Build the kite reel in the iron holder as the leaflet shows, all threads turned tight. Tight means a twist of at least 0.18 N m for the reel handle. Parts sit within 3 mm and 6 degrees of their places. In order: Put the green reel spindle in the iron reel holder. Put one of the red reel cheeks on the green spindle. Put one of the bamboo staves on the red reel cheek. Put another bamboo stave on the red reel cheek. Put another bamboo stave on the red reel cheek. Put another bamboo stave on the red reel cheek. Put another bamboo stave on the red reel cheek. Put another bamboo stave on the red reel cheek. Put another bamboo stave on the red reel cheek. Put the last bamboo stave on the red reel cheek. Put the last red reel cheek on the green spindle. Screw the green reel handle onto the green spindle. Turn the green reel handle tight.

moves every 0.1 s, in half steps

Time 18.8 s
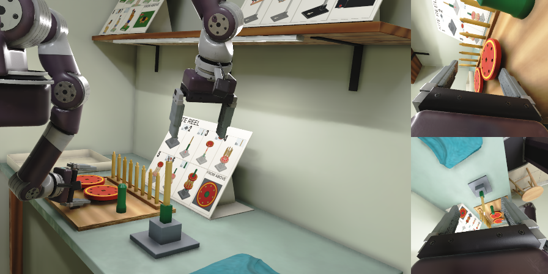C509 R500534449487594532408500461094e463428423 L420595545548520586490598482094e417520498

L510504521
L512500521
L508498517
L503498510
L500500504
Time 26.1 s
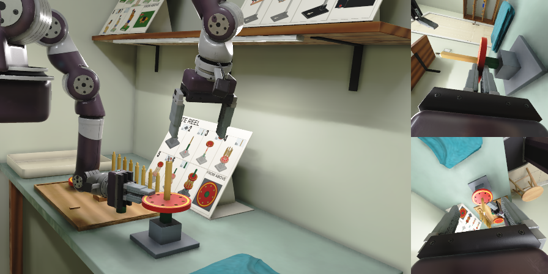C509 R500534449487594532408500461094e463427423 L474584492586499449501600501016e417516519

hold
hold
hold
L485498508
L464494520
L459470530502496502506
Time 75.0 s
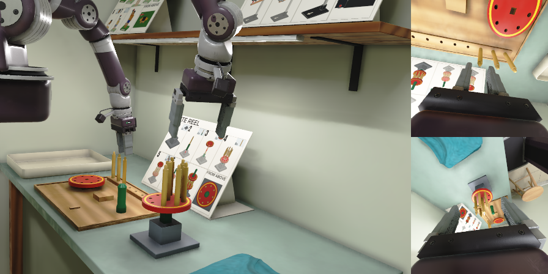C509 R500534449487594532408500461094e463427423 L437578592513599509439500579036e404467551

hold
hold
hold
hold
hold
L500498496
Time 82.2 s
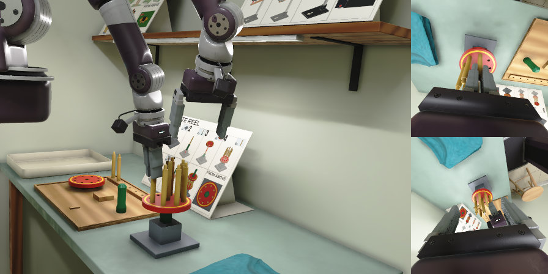C509 R500534449487594532408500461094e463428423 L476566479512599510439500579012e428453480

hold
L496498500500500500510
L496498500500500500508
hold
hold
L498476500
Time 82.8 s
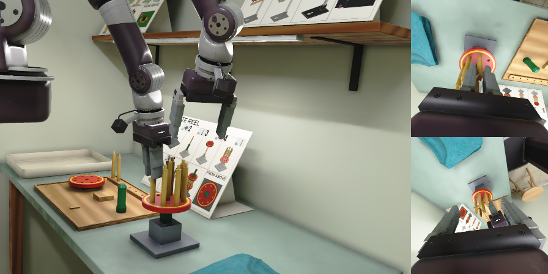C509 R500534449487594532408500461094e463428423 L476566479512599510439500579020e428453480

L498436500
L493414511
L487420530
L478446555500500500516
L466480582
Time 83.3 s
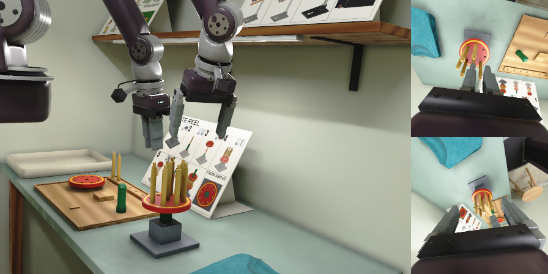C509 R500534449487594532408500461094e463428423 L474549486513599510439500579027e421439485

L460504599
L460516603
L460522601
L460524599
L460524599
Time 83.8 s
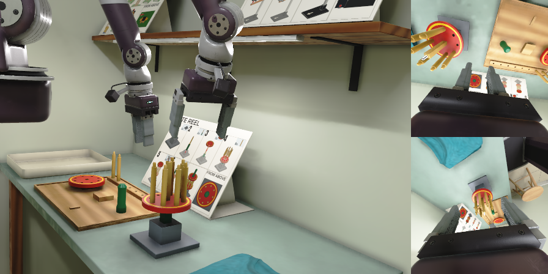C509 R500534449487594532408500461094e463428423 L464553513513599509439500579036e419438501

L460524601
L460526601
L462526600500500500500
L462524602
L460524603
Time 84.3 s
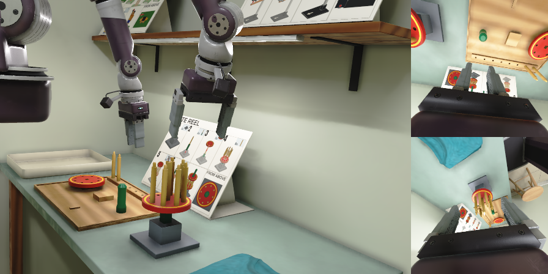C509 R500534449487594532408500461094e463428423 L454560540513599509439501579036e417443520

L460526603
L460526603
L460526601
L460526601
L460526601
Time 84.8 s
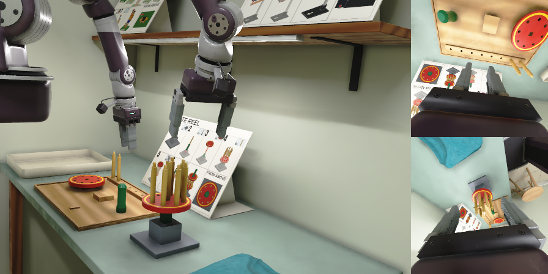C509 R500534449487594532408500461094e462428423 L444568568513599509439501579036e410451538

L462526600
L462526602
L460526601
L461526589502498500500
L465528570
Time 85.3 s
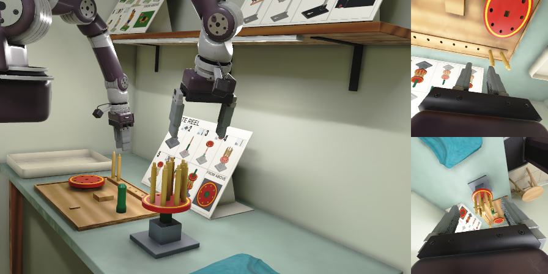C509 R500534449487594532408500461094e462427423 L433575595512599509439501579036e402464553

L474522543
L486510518
hold
hold
hold
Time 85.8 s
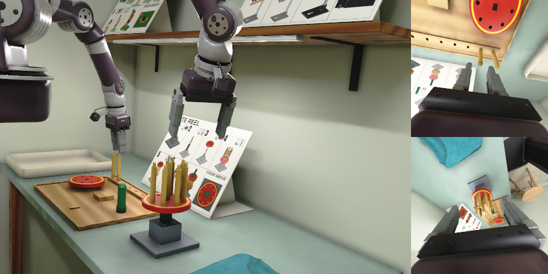C509 R500534449487594532408500461094e462427423 L430578600512599510438500579036e400469556

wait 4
L500498498
hold
L500498498
hold
hold
L498522500
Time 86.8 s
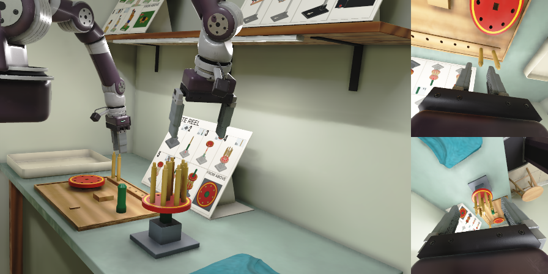C509 R500534449487594532408500461094e462428423 L430579601512599510438500579036e400469556

L498548502
L498554502
L498546500
L498524498
hold
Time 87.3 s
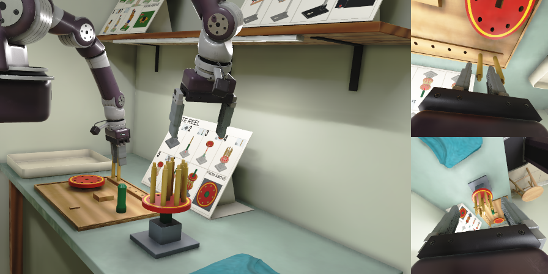C509 R500534449487594532408500461094e462427423 L430590601512599510438500579036e401479557

hold
L500498498500502500464
L500500498
hold
hold
